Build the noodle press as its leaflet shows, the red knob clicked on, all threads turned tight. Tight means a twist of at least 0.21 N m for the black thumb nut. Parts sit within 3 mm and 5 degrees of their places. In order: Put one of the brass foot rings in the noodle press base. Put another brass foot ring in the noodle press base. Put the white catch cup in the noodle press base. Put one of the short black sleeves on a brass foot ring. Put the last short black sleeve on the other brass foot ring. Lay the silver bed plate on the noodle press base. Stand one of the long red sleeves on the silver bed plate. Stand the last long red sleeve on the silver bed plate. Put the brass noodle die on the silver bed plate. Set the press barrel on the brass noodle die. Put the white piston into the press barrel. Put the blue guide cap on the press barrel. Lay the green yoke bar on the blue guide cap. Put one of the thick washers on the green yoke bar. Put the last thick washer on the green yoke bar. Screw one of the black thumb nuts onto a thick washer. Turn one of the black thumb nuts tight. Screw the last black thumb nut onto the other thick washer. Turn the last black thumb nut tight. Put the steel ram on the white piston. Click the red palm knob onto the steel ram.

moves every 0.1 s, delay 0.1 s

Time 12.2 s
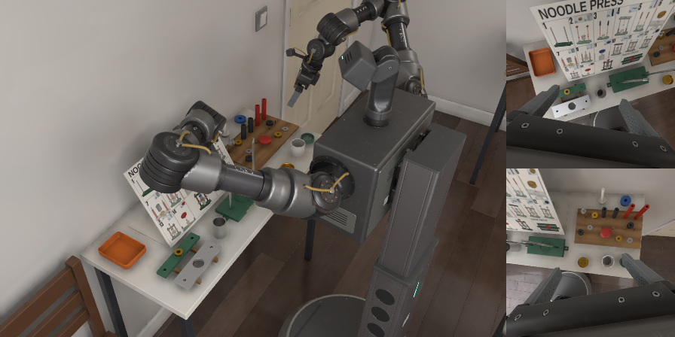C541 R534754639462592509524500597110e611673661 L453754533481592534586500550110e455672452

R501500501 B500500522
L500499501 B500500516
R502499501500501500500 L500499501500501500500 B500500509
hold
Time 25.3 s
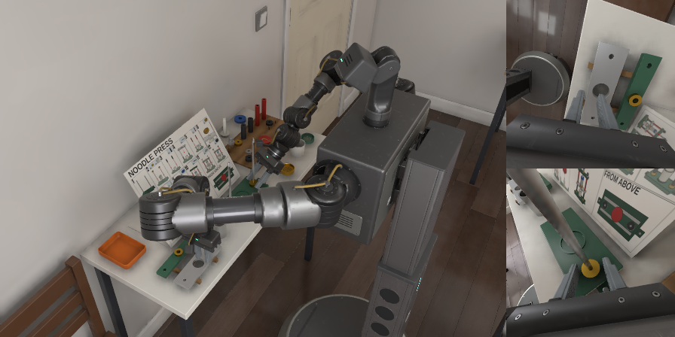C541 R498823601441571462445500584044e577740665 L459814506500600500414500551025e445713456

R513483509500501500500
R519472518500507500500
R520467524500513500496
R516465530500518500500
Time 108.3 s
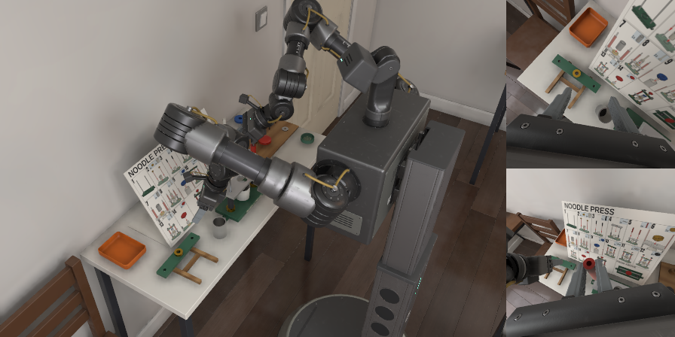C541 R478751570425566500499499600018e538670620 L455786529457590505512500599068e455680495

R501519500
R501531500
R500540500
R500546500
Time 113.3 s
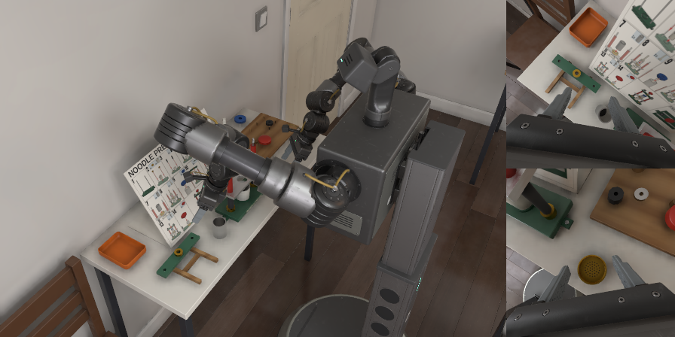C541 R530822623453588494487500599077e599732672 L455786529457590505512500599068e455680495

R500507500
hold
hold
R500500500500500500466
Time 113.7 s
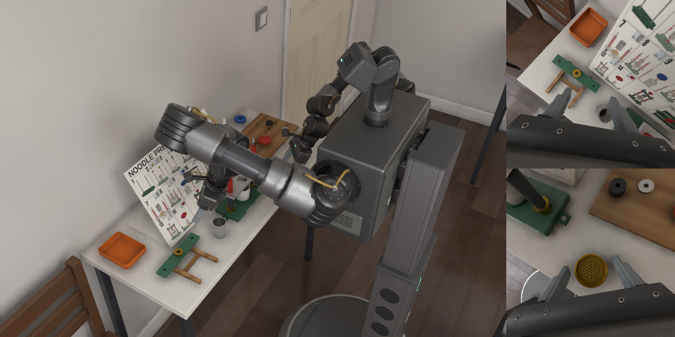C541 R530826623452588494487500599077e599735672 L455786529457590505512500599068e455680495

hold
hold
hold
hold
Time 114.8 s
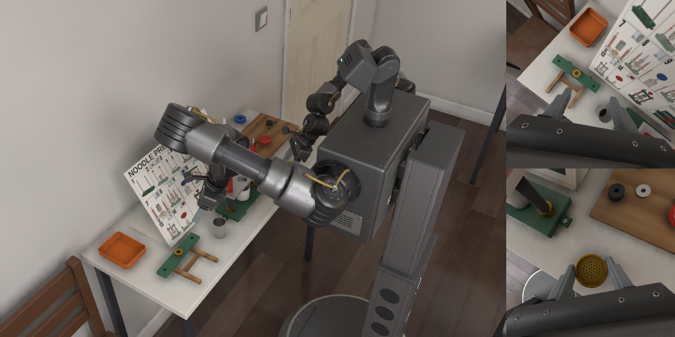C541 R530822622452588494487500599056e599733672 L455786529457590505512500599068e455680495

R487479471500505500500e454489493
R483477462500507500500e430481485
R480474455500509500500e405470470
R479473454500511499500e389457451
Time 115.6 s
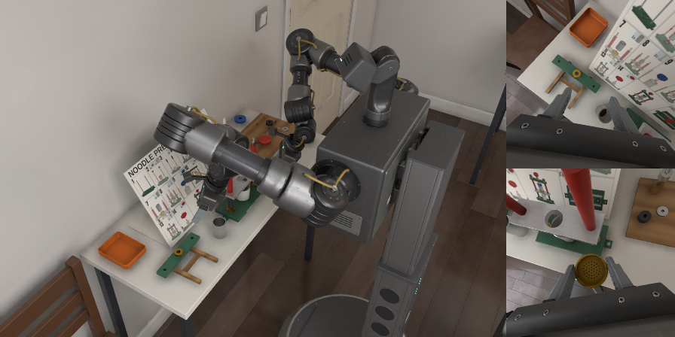C541 R515803594452588505512500599056e543709646 L455786529457590505512500599068e455680495

R458478477500515500500
R458484483500513500500
R463492490500510500500
R473498494500507500500
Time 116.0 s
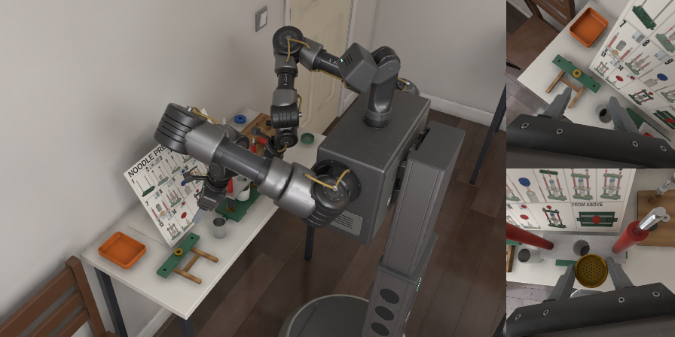C541 R498796586455588515531500595056e528695623 L455786529457590505512500599068e455680495

R484503498500504501500
R492504499500502501500
R498503500
hold
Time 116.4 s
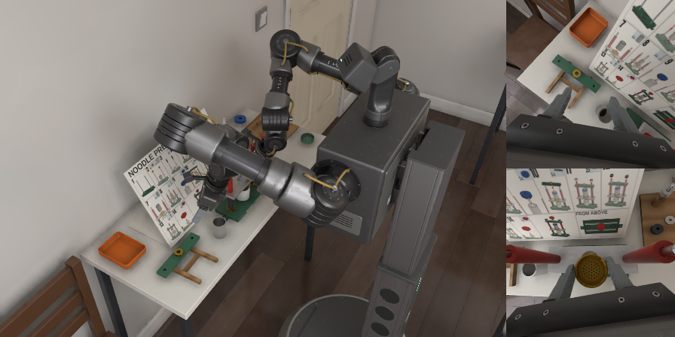C541 R492797585455588518536500593056e526696619 L455786529457590505512500599068e455680495

hold
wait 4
R496500502501500503500e498499494
R491500503502500506500
R489499504503500508500
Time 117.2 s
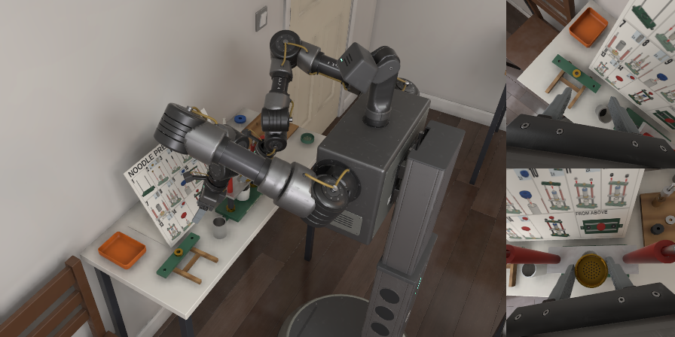C541 R492797585454587518536500593056e525696619 L455786529457590505512500599068e455680495

R490499503503500507500
R493499502502500505500
R496500501501500504500
R498502501501500502500
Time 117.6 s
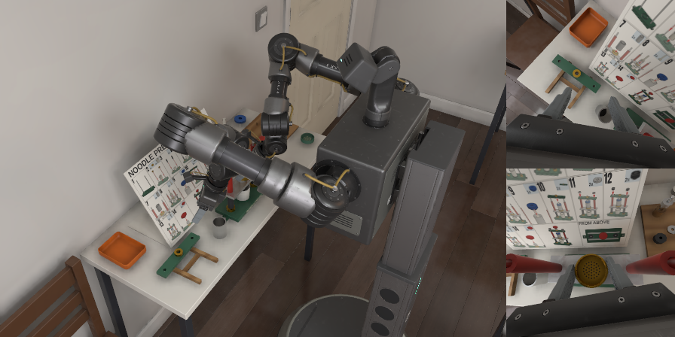C541 R488797586447582521536500593056e524697616 L455786529457590505512500599068e455680495

R500504500
R501506500
R502507500499500498500
R501508500497501493500
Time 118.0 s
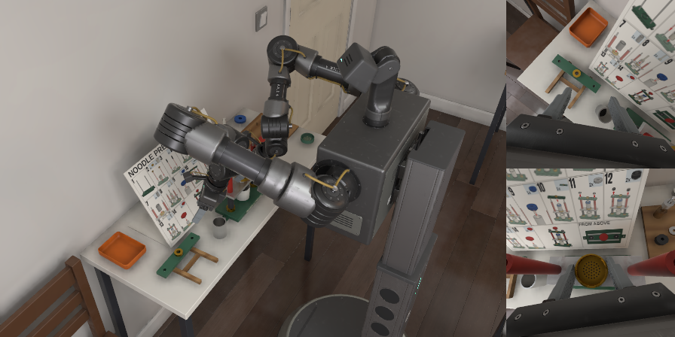C541 R487799586445581521536500593056e523699615 L455786529457590505512500599068e455680495

R499507501496500489500
R498504501496500491500
hold
hold
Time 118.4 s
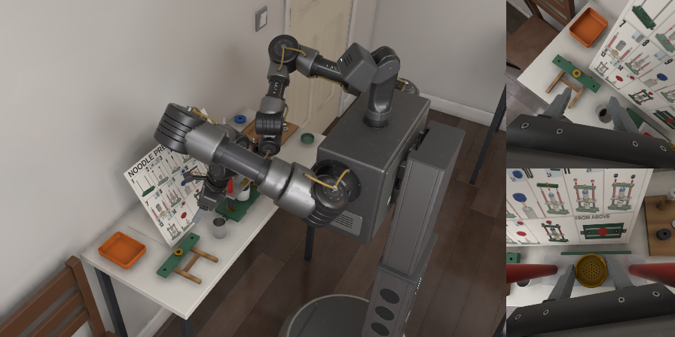C541 R487802587455587518536500593056e525701620 L455786529457590505512500599068e455680495

hold
R500500500500500500513 L505503506500502500500
L509508513500505500500
L515514522500509500500
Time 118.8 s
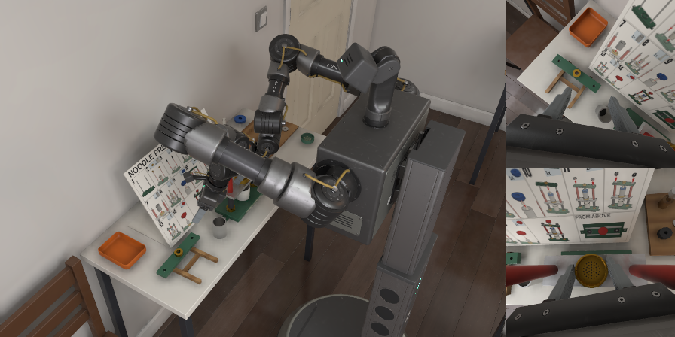C541 R487802586455588518536500593056e525701621 L455786529457590506513500599068e455681496

R501499500 L519519527500513500500
R504492498 L520523527500516500500
R507484497 L520527523500517500500
R504478497 L518531518500516500500e493539511
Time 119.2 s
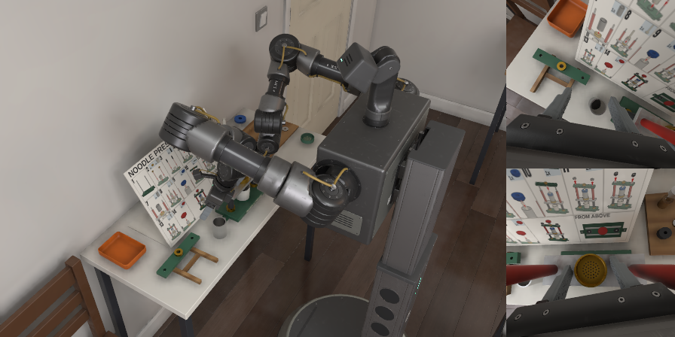C541 R488800586455588517537500593069e526698620 L463795540459590513531500595068e456691508

R498474499 L516533513500515500500e492543506
R490465504501499500500 L510529509501511500500
R484456510501499501464 L505522505501507500500
R482453520e522465516 L503512502500504500500
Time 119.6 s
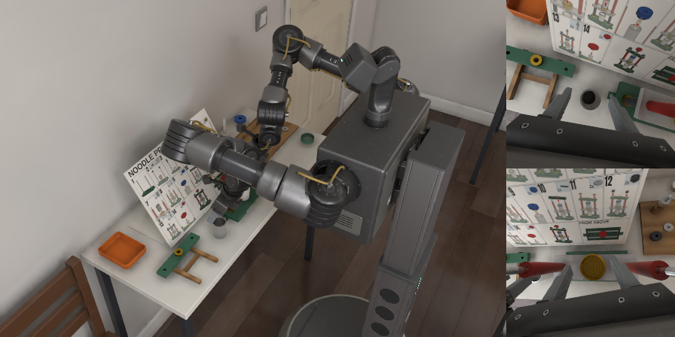C541 R486788587455587518536500593069e530688622 L468807545462590521548500588068e453705509

R483457530500499501500e527471524
R485467541e530482532 L501500500
R486477550500498501500e531493537
R489491555e530503539
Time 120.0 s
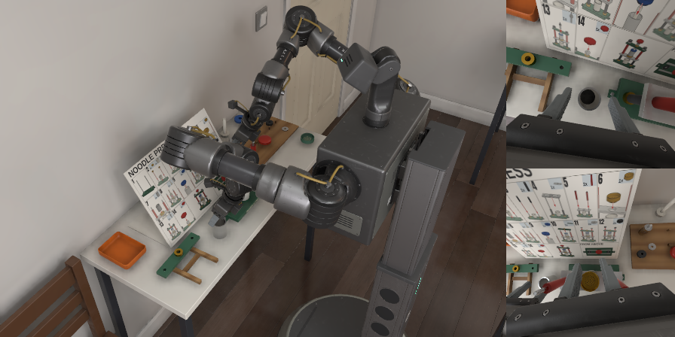C541 R480773600454587517535500594033e541679633 L468809545462590521550500587068e453706509

R492500557500499501500e529510538
R495509557500499501500e527516536
R496513556501498501500e525518532
R496516556501498501500e524520529
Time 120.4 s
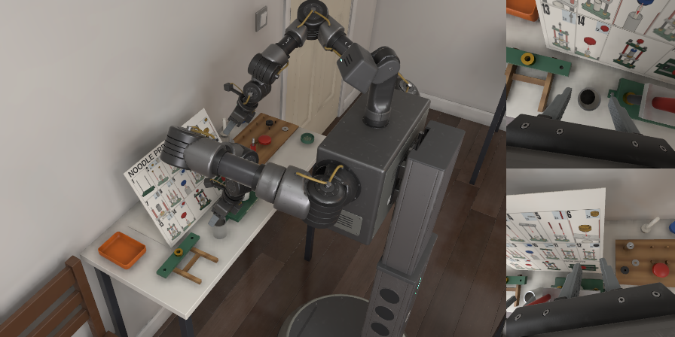C541 R477773619453587516533500594033e549683644 L468809545462590521550500587068e453706509

R496519555e522522526
R496521554500499501500e520523523 L500500500
R496523553500498501500e517522519
R495524552e516529518
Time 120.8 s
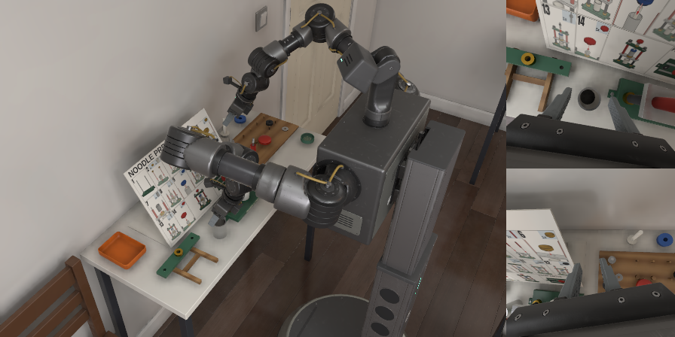C541 R475780641452586516531500595033e558691654 L468809545462590521550500587068e453706509

R495524552500498501500e513533516
R494525552
R493525552501499501500
R491524549501499501500
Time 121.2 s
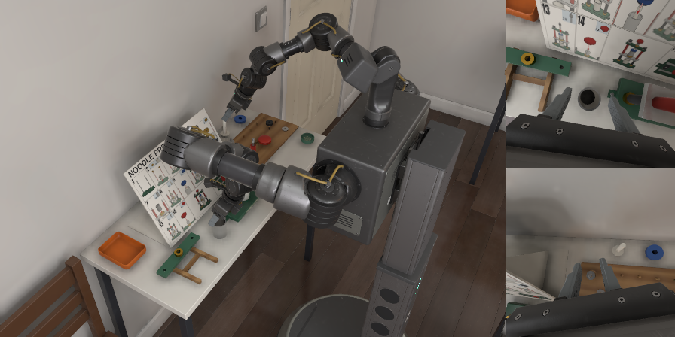C541 R473790662451586514528500596033e562703660 L468809545462590521550500587068e453706509

R490523546
R491519537500499501500
R492514525
R495507513
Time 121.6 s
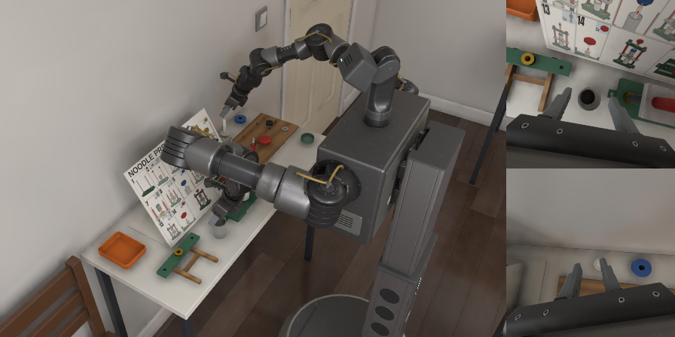C541 R470799680450586514527500596033e560712660 L468809545462590521550500587068e453706509

hold
hold
hold
hold
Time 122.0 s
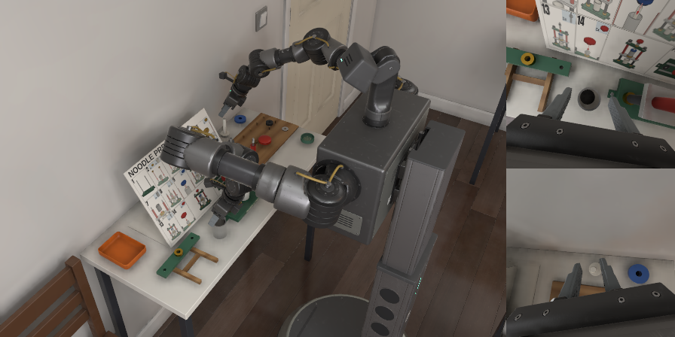C541 R468801683450585514527500596033e558714659 L468809545462590521550500587068e453706509

hold
R500500500
L500501500
L501508500
L501517500
L501523500e496529497
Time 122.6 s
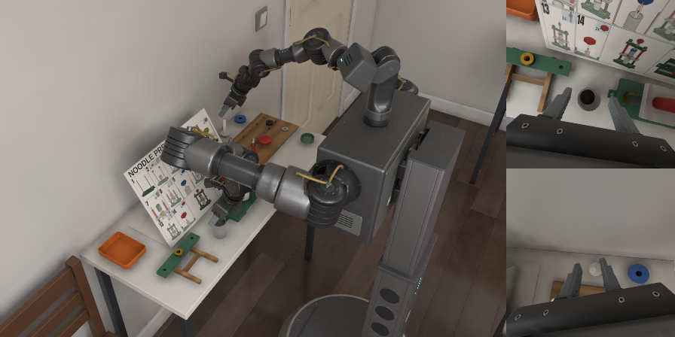C541 R468801683450585514527500596033e558714659 L468810545462590521550500587068e453707509

L500524501e495535492
L500521500501500500500
L500515499
L500507500
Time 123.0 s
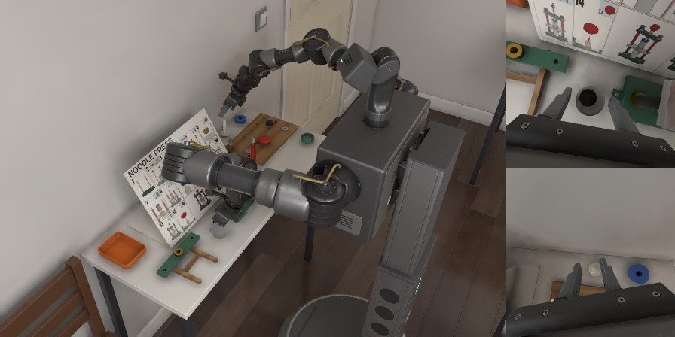C541 R468801683450585514527500596033e559715659 L469819545462590521550500587068e452719507

hold
hold
L500500500500500500467
hold
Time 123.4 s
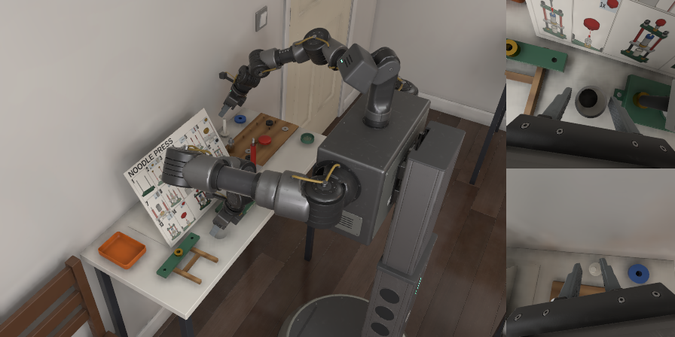C541 R468801683450585514527500596033e559715659 L469821545462590522550500587068e451721507

hold
hold
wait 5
L501500501
hold
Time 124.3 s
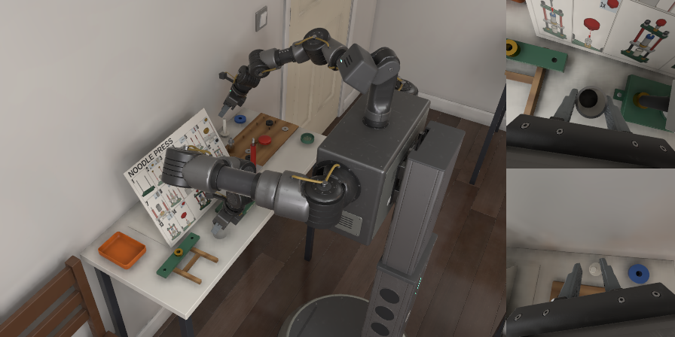C541 R468801683450585514527500596033e559715659 L469821545462590522550500587047e452721507

hold
L500500500
hold
L500494500
L500484500
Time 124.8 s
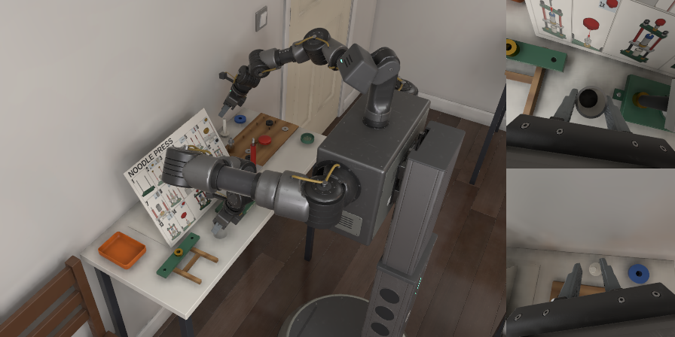C541 R468801683450585514527500596033e559715659 L469820546462590522550500587047e452720507

L506471503500502500500
L515461507500504500500
L525456512500507500500
L532455516500509500500e525450534
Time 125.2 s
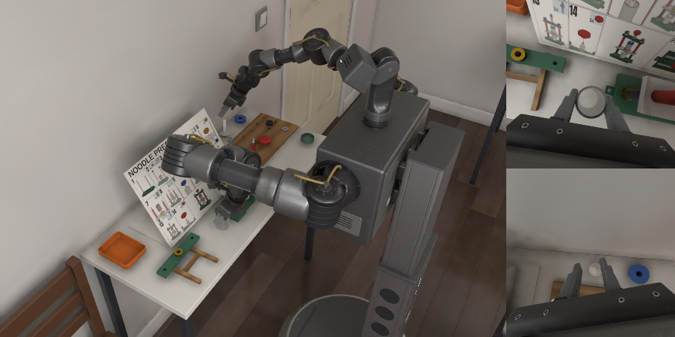C541 R468801683450585514527500596033e559715659 L472809547463590524553499585047e453712509

L537457520500510500500e533444539
L539460524499510500500e537449537
L536466530499509500500e533464529
L529474537500508500500e526477522
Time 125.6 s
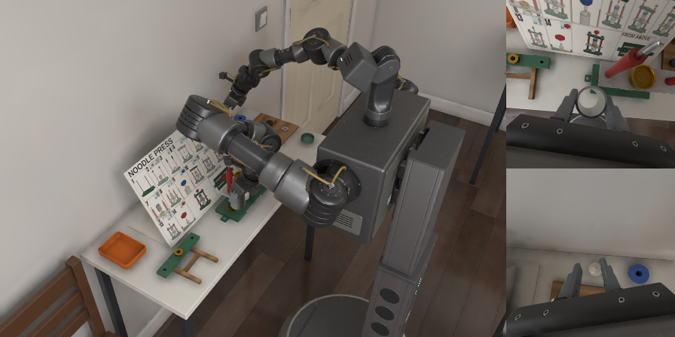C541 R468801683450585514527500596033e558714659 L487793556466590528564500577047e464693522

L518483545501507500500e516491515
L508491551501507500500e509501511
L500497547500506500500e505506508
L496501537500504500500e502507506
